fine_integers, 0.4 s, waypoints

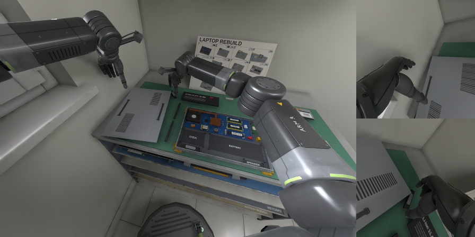R 721 -116 48, 0 0 -100, 98 19 0, 53, tips 15 1 125, 15 93 126, 6 43 74, -10 40 66, -22 39 59. L 657 133 173, 0 0 -100, -91 -42 0, 96, tips 15 12 123, 21 -106 124, 4 -106 125, -13 -107 122, -28 -104 102. Base. Head -11 41. Camera 136 -17 458, 65 -15 -75, -20 -98 2
72136,-11564,4811,-19977,-24242,-65,5268,1541,52,12477,1543,9313,12586,602,4327,7397,-1021,4043,6622,-2158,3891,5941,65698,13299,17252,-26494,16881,-67,9600,1505,1200,12308,2108,-10567,12423,399,-10620,12530,-1253,-10689,12155,-2814,-10438,10222,0,0,0,-1992,7219

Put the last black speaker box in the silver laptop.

72293,-11559,2303,-19891,-24357,63,5294,1546,-4,12470,1548,9346,12582,562,4327,7388,-1030,4050,6672,-2105,3840,5945,65708,13281,17249,-26491,16877,-58,9600,1505,1199,12308,2108,-10566,12424,399,-10620,12530,-1253,-10689,12154,-2814,-10437,10222,-20,-13,-3,-1994,7212
